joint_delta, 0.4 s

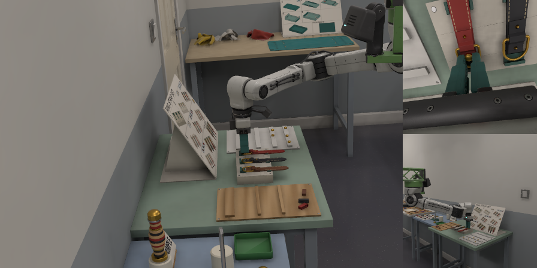R joints 43 75 -93 103 75 -90 48, 867 21 46, 0 0 -100, -21 98 0, 11. Torso joints 356. Base. Camera 489 1775 805, 27 -89 -36, -96 -26 -9

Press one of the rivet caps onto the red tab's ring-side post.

R501499499499499500499515 B500500500
